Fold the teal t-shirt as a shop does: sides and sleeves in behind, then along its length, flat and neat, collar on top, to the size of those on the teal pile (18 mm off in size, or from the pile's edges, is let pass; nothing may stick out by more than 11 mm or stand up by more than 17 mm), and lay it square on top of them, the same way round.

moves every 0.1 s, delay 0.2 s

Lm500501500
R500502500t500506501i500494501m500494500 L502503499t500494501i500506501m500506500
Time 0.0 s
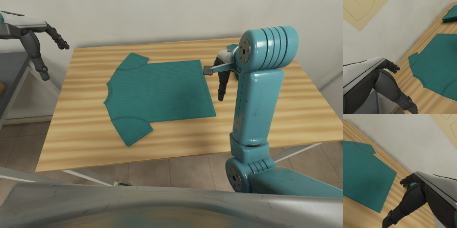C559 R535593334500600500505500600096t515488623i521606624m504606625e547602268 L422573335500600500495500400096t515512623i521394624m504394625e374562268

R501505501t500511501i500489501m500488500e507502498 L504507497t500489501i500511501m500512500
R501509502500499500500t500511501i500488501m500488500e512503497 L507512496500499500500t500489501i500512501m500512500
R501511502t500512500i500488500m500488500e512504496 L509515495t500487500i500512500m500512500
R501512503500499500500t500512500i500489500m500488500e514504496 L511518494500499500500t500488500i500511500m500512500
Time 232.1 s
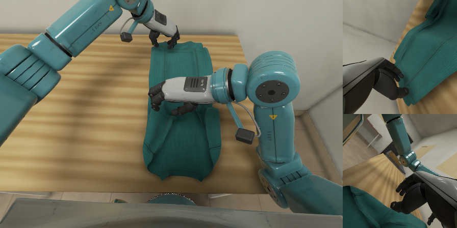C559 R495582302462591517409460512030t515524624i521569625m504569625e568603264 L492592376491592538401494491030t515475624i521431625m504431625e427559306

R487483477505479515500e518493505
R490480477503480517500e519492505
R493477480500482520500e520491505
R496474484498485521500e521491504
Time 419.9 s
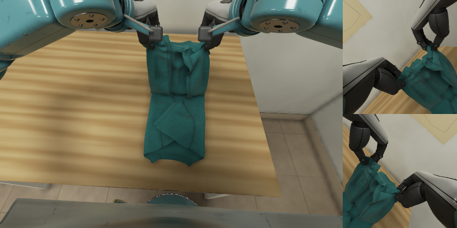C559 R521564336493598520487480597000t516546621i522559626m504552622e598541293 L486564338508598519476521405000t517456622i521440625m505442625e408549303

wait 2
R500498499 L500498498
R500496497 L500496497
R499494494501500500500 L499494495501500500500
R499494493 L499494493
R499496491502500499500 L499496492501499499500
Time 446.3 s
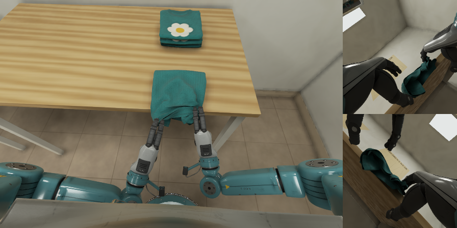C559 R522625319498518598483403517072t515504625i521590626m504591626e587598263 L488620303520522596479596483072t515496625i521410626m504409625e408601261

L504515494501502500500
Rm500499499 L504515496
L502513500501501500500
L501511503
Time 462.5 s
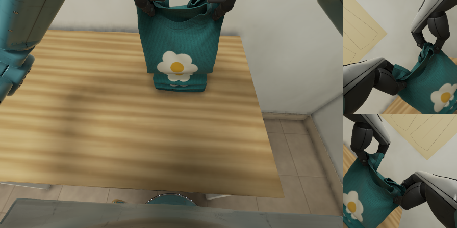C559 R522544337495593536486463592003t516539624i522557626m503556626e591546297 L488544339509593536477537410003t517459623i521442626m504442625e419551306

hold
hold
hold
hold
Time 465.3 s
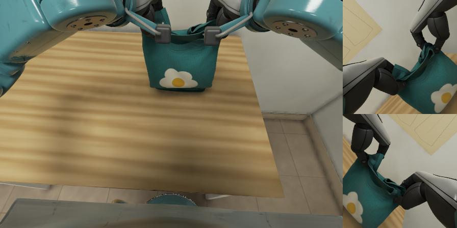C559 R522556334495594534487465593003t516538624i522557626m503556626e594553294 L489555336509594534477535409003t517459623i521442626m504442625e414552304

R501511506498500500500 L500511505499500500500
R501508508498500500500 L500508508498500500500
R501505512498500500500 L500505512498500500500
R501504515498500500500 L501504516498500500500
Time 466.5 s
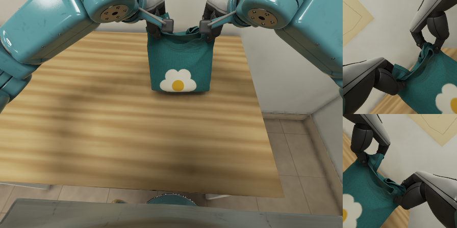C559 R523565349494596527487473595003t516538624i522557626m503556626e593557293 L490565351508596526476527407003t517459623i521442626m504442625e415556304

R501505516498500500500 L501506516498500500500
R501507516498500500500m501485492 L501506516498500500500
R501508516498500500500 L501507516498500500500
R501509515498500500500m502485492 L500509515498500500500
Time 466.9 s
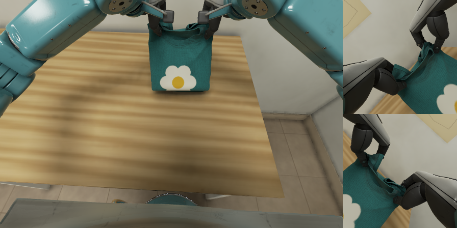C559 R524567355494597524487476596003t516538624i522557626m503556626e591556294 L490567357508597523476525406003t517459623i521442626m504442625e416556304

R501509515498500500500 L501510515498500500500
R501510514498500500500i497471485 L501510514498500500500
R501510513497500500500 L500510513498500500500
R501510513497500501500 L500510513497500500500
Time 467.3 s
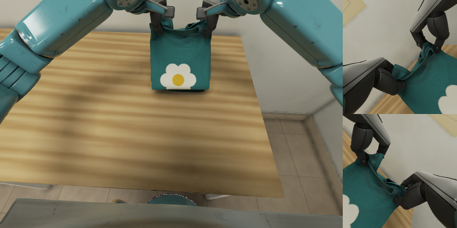C559 R524571363494598520487479597003t515538624i522557626m501555625e589557295 L491571365508598519476521405003t517459623i521442626m504442625e419557305

R501510512498500501500 L500510513497500500500
R501511511498500500500 L501510512498500500500
R500512511497500500500 L500512511498500500500
R500512510497500500500 L500512510497500500500
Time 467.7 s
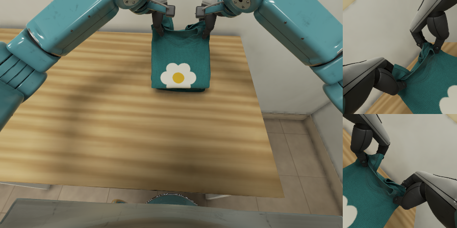C559 R524575368493598516487483598003t515538624i522556626m502555625e587558296 L491575370508599515476517404003t517459623i521442626m504442625e421557305

R501512509497500500500 L501512509
R501511508 L501511508498500500500
R500511508498500500500 L500511508497500501500
R500511507498500500500 L500511507
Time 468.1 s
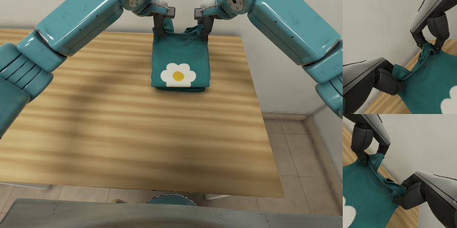C559 R524581373493599512487488598003t515538624i522556626m502555625e584558297 L491580374508599512476513404003t517459623i521442626m504442625e424558306

R501511506498500500500 L500511506498500500500
R501511505497500500500 L499511505498499500500
R500510505 L500510505498499500500
R500509505498500500500 L501510505498500500500
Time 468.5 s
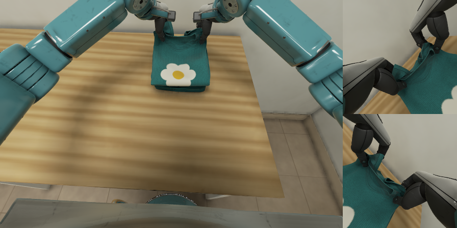C559 R525586375493599509487490599003t515538624i522556626m502555625e581559297 L491585377507599508476509403003t517459623i521442626m504442625e426559306

R501509505498500500500 L500509505498500500500
R500508505498500500500 L499509505498500500500
R500508504 L500508504
R501508504499500500500 L500507504499500500500
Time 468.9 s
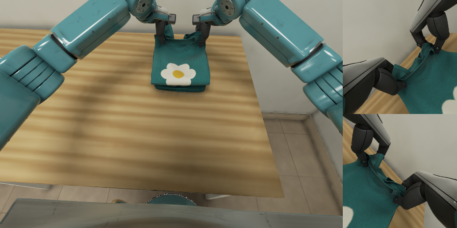C559 R525590378493600505487494599003t515537624i522556626m502555625e579560298 L491590379507600505476506403003t517459623i521442626m504442625e429559306

R501507503498500500500 L500506504
R500506503 L500506504499500500500
R500505503499500500500 L500506503498500500500
R500505503 L500504502
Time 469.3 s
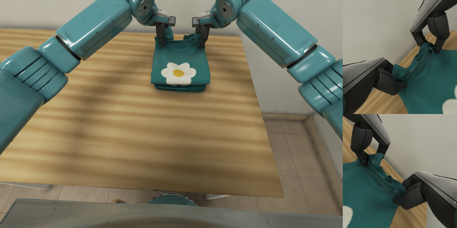C559 R525593379493600503487496599003t515537624i522556626m502555625e577560298 L492593381508600503476505403003t517459623i521442626m504442625e430560306

L500502501
hold
hold
hold
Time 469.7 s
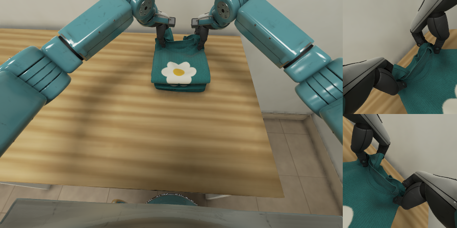C559 R525595380493600502487497599003t515537624i522556626m502555625e576560299 L492595382508600501476503403003t517459623i521442626m504442625e432560306

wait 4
R501501501499500500500 L500501501
R501502502 L501502503500500501500
R500502504 L501502504
R501502505 L500502505
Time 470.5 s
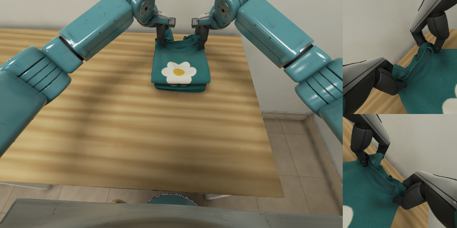C559 R525595380493600501487498599003t515537624i522556626m502555625e576560299 L492595382507600501476503403003t517459623i521442626m504442625e432560306

R500502505 L500502505
R500502504 L500503505
R500502504 L500503504
R501502504 L500502503
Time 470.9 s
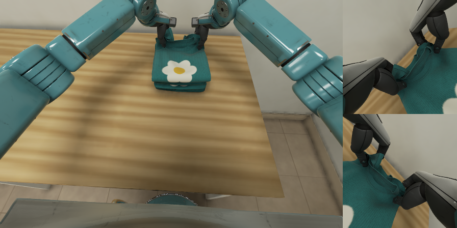C559 R525596382493600501487498599003t515538624i522556626m502555625e574560299 L492596384507600501476503403003t517459623i521442626m504442625e434559307

R500501505501500500500t504530486i498479490m503490495 L501500505501500500500t502474488i499521491m500511495
R500499506503500500500t501513496i499491496m502497498 L501499507502500500500t499492497i500509497m500504498
R500500505505500500500t500497500i500504499m502505500 L501499506504500500500t498507501i500498499m500498499
R499501503506500500500t500499500i500501499m501502499e506502498 L501500503506500500500t498506501m501499499
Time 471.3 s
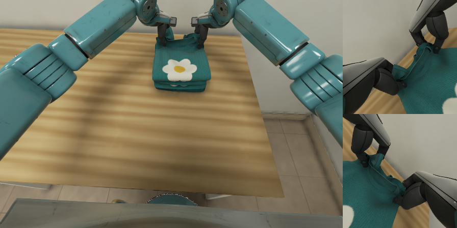C559 R525596384493600502487497599004t515537624i521556626m503555625e573559300 L492596386507600502476504403003t517460623i521442626m504442626e435559307

R499500502507500499500t499492500i500506499m501507499 L500501501507500499500t498511501i499493499m501494499
R499499502508500499500t499496501i499503500m500503500 L500500501508500499500t498507501i500496500m500496500
R499500502508500500500t499490500i499509500m500509500 L501499502508500499500t499512500i500493500m500493500
R500499502508500500500t500494500i500503500m500504500 L501499502508500500500t500504500i500497500m500497500
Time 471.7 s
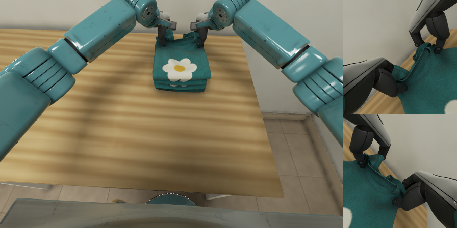C559 R525596386494599512487488598014t515532624i521561625m504561625e575560299 L492596387508599511476512404015t515468624i521438625m504438625e434561306

R500499501508500500500t500489499i500507500m500507500 L501498501508500500500t500505500i500494501m500494501
R499498501508500500500t500494499i500501500m500501500 L501498501508500499500t500501500i500497500m500497500
R499498501507500500500t500490499i500506500m500506500 L501499501508500499500t500505500i500494500m500494500
R499498502507500499500t500494499i500503500m500503500 L501498502507500500500t500502500i500498500m500498500
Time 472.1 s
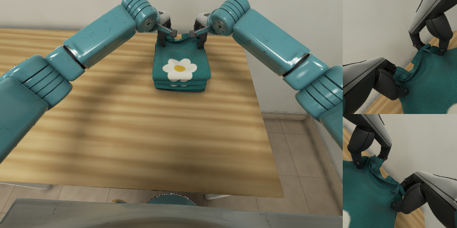C559 R525595387494597523487476596030t515523624i521568625m504568625e578563297 L493595389508597523476524406028t515475624i521432625m504432625e431564305

R499498502506500499500t500495500i500508500m500507500 L501498502506500500500t501507500i500493500m500493500
R499498501505500500500t500500501i500504500m500504500 L501498502505500500500t501502500i500498500m500498500
R500499502504500500500t500497501i500507500m500507500 L501498502504500500500t500507500i500493500m500493500
R500499503503500500500t500499501i500503500m500503500 L501498502503500500500t500502500i500498500m500498500e498499500
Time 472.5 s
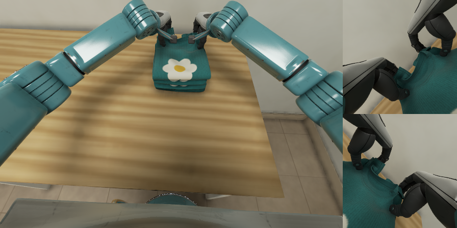C559 R524594388495594533487467593042t515516623i521574625m504574625e579566296 L493594390508594532477533409038t515480624i521427625m504426625e429566304

R499499503502500500500t500496500i500506500m500506500 L501499502t500507500i500493500m500493500e498498501
R499499502 L500499502m500496500e500498501
Ri500503500m500503500 Li500496500
Rt501498500
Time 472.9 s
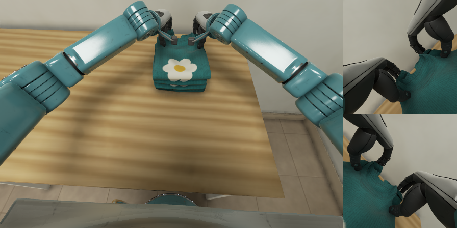C559 R524593389495593536487463592051t515514624i521579625m504580625e579566295 L493593391508593536477537410049t515485624i521421625m504421625e429566304

Rt501499500
hold
R500500500
hold
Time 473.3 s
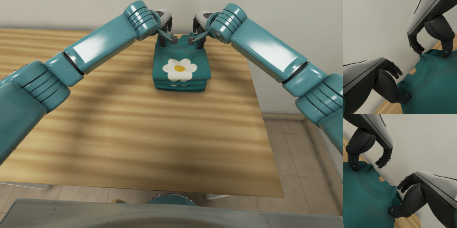C559 R524593389495593536487463592054t515512624i521581625m504581625e579566295 L493593391508593536477537410054t515487624i521419625m504419625e429566304

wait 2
R500501500 L500501500
R500502500 L500502500
R500503500 L500503500
R500503500 L500503500
R500503500 L500503500
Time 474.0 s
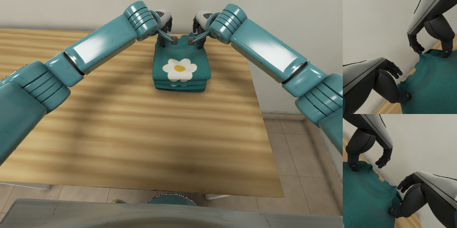C559 R524594389495593536487463592054t515512624i521581625m504581625e579567295 L493594391508593536477536410054t515487624i521419625m504419625e429566304

hold
L500502500
Rt500500501
R500501501 L500502501
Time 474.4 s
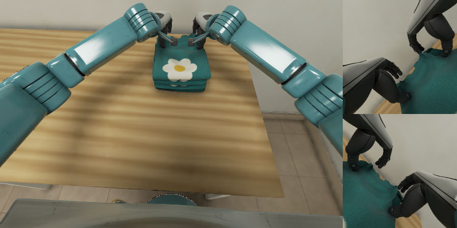C559 R524594389495593536487463592054t515513624i521581625m504581625e579567295 L493595391508593536477536410053t515487624i521419625m504419625e429567303

R500501502 L501501503
R500501503t500499500 L501501503t500502500
R500501504 L500501504
R500501504 L500502504
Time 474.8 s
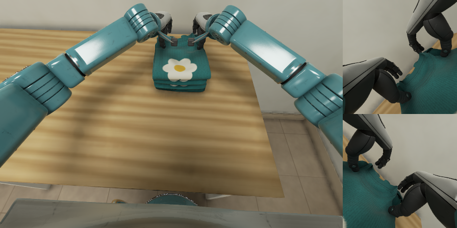C559 R524594390495593536487463592053t515513625i521581625m504581625e579567295 L493595391508593535477536410053t515487624i521419625m504419625e429566304

R501501504 L500502504
R501501504 L500501504
R501502504 L499502504
R501502504 L499502504t501498500
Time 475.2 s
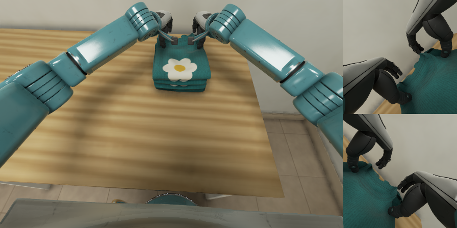C559 R524594391495593536487464592055t515511625i521581625m504581625e578566296 L494595392508593535476536410056t515489624i521419625m504419625e430566304

R500501504t500502500 L499502504
R500501504 L500502504t500497501
R500501504 L500501504
Rt500503499
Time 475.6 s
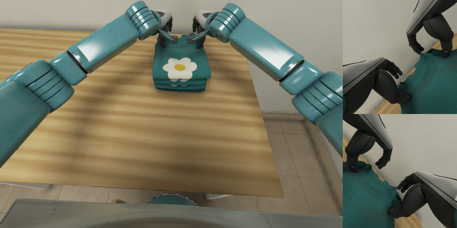C559 R524594392495593536487464592055t515511625i521581625m504581625e577566296 L494595394508593535477536410056t515489624i521419625m504419625e431566304

Lt500497500
hold
Rt499502500
hold
hold
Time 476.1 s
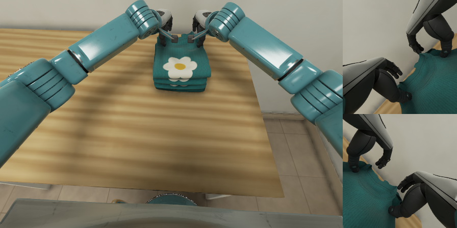C559 R524594393495593536487463592053t515513624i521581625m504581625e577566297 L494595394508593535477536410054t515488625i521419625m504419625e432565304

R501501501t500501500
Lt499499499
Rt500500501
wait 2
R500501502t499500500 L500501502
L500500503
R500501503 L500500504
R500501503t499500500
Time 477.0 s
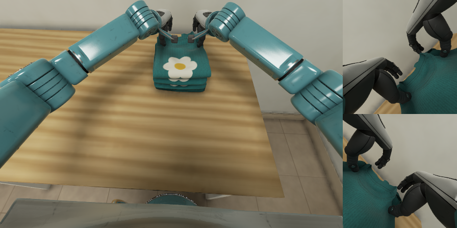C559 R524594393495593536487463592053t515513625i521581625m504581625e576566297 L494595394508593535477536410053t515487624i521419625m504419625e432565304

R500501503 L500501503
R500501503 L500501503
R501501504t500501499 L500500503t500500501
R501501504 L500500503
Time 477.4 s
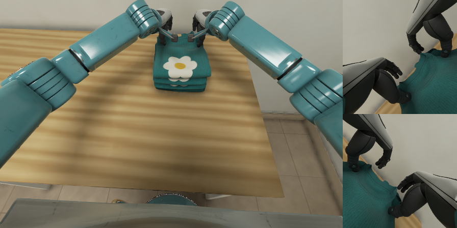C559 R524594394495593536487464592055t515512625i521581625m504581625e576565297 L494595395508593535477536410053t515487624i521419625m504419625e433565305

R500501503 L500501503
R500501503 L500501503
R500501503t500502500 L500501503
R500501503 L500501503
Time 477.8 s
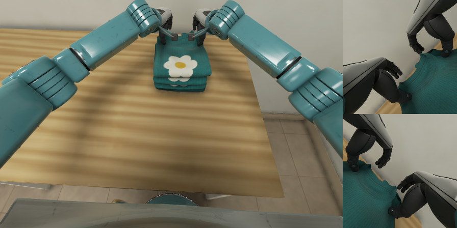C559 R524594395495593536487464592055t515512624i521581625m504581625e575565297 L494595396508593535477536410054t515488625i521419625m504419625e433564305

hold
hold
hold
Rt499502501 Lt500499499
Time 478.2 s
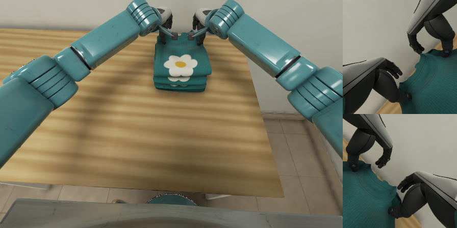C559 R524594396495593536487463592054t515512624i521581625m504581625e574564298 L494595397508593535477536410054t515488625i521419625m504419625e434564305

R500500500t500502501i500499500m500499500 Lt500498499i500501500
R500498498 L500499498t500494499i500504500m500502500
R500497496t500502500 L499496496501500499500t500498500i500501500m500501500
R500495494t500508499i500495500m500497500 L499494494t500492500i500505500m500503500
R500494492501499500500t500501500i500499500m500499500 L499493493t500500501i500501500m500501500
R501494491t501509499i500493500m500496500 L499494491t500501500m500501500
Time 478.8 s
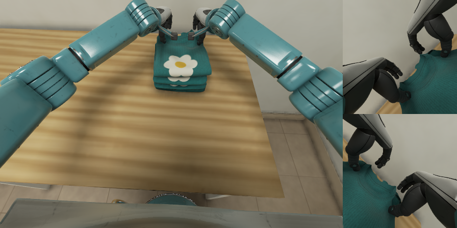C559 R524593394495593536487463592051t515514625i521580625m504581625e575565297 L493594396509593536477537410049t515485624i521421625m504420625e433564305

R501495489500500500500t500499500i500499500m500498500 L499495488t500502500m500501500
R500496487 L499495486
R500497485499500500500i500501500m500499500 L500496485499501500500t500499500i500501500
R500497484t500499500 L500497484t500492499i500505499m500502499
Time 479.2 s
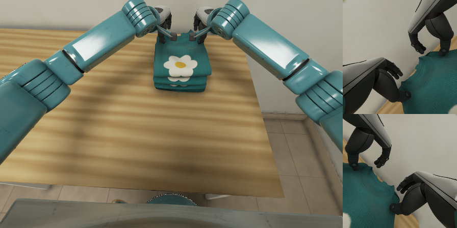C559 R525591390495593537486463592042t515520624i521575625m504577625e579565296 L493591391509593536477537410047t515484624i521422625m504422625e429565304

R501497483499500500500t500501500i500499500 L500498483499500500500t500499500i500501500m500501500
R500498482499500500500t500507499i500496499m500498499 L500498482t501491499i500505500m500503500
R500500482498500500500t500501500i500499500m500499500 L500500481499500500500t500501501i500500501m500500501
R500501482t500509498i500494499m500496499e510501495 L501501481498500500500t500498500i500502500m500501500e491502497
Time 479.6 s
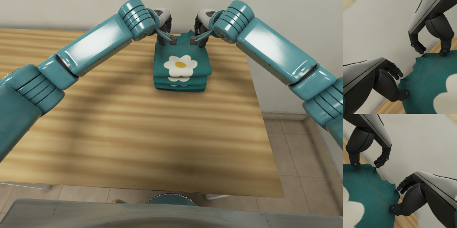C559 R525589383495593536486464592043t515518624i521576625m504576625e583567294 L493590384509593535477537410041t515480624i521425625m504423625e425567303

R501502482t500499501i500499501m500498501 L500502482t500492499i500506499m500504499e492501497
R501503483499500500500t500506500i500497500m500499500 L500503483499500500500t500501500i500501500m500503500
R500504486t500497501i500501501 L500504485499500500500t500502500m500499500
R500504490498500500500t500499500m500499500 L500504489i500498501m500501501
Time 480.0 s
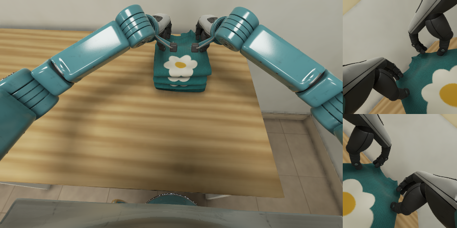C559 R525590375494594535486465593035t515523624i521572625m504573625e587568291 L493590376509594534477535409033t515475624i521429625m504426625e421569301

R500505493 L500505492499500500500m500501500
R500508495 L500508494
R500510496t500499500 L500509496499500500500
R500509498 L500509498
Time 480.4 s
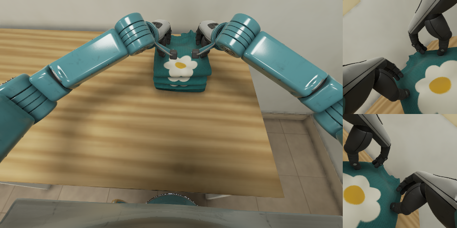C559 R525592371494594533486467593036t515522624i521573626m504573625e589570290 L493592372509594533477534409037t515479624i521428626m504427625e420571299

R500506499499500500500 L500507499
R500504499 L500504500
L500502500499500500500
Rt500498501 Lt500500501
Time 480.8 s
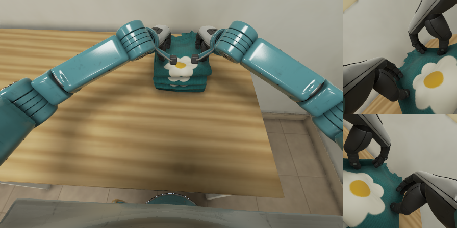C559 R525595370495594532486467593035t515522624i521573626m504573625e589572289 L493595371510594532477534409036t515479624i521428626m504427625e419573298

Rt500497501
Lt500501501
hold
Rt500496500 Lt500502500
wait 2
Lt500502500
Rt500496501 Lt500503500
hold
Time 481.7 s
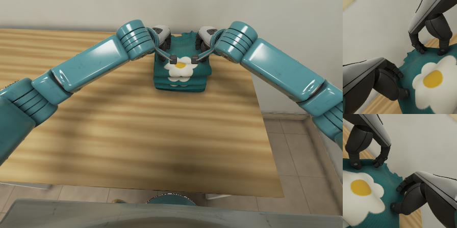C559 R525595370495595532486467594036t515522624i521573626m504573625e589572289 L493596371509594531477533408036t515478624i521428626m504427625e419573298

R500502500 L500502500
R500503500 L500503500
L500503500
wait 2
Rt500495500
Lt500504501
R500502499
R499501498 L499502499
R499502496 L499502497
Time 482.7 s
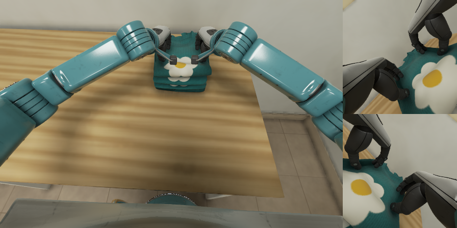C559 R525596370494595532486467594036t515522624i521573626m504573625e589572289 L493596371510594532477533408035t515478624i521428626m504427625e419573298

R499502496 L499502497
R499502496t501495501 L499502497
R499502496 L499502497t500505500
R499501495 L498502497
